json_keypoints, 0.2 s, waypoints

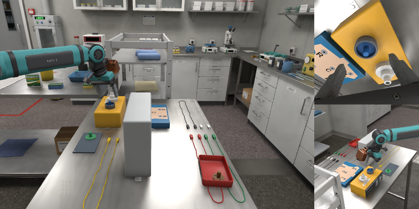R 687 528 1036, 23 20 -95, -88 47 -11, 81. Base. Camera 763 -503 1398, 15 91 -38, 99 -16 2
{"arm": {"points": [659.3, 504.5, 1150.0, 730.8, 504.9, 1041.2, 642.3, 552.0, 1030.0]}, "base": [0.0, 0.0, 0.000]}

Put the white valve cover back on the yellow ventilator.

{"arm": {"points": [668.0, 525.5, 1161.8, 738.3, 542.4, 1053.5, 638.9, 544.8, 1036.4]}}
